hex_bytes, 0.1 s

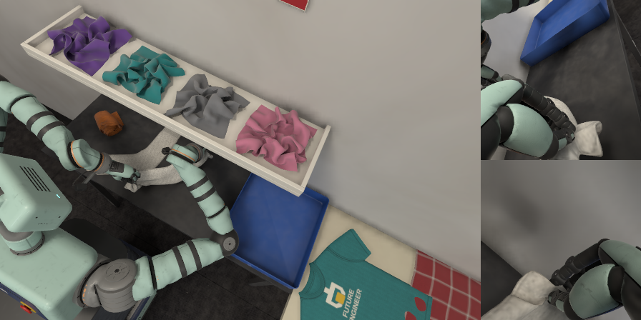R -39 852 466, 8 98 15, 52 -18 84, 0, tips 11 38 102, 19 46 105, 3 48 105. L -277 848 330, 0 100 0, -99 0 -11, 0, tips 13 -40 101, 17 -45 105, 4 -46 104. Base. Camera 1776, 10 89 45, 99 -12 0

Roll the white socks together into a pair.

8C67E57F77FB81D7EBFFF8008008008008008008008008007A18AB7FE800800800FFD800800800800800800800800800800800800
